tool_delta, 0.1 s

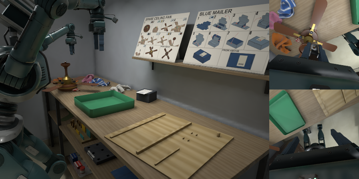R -178 53 980, 0 100 0, 38 0 -93, 110. L -529 136 1662, 1 100 0, -8 0 -100, 25. Base. Camera 477, 0 26 96, 100 -1 0

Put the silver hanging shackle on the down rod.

R500501500500500500500 L500500500500500500475 B491522517
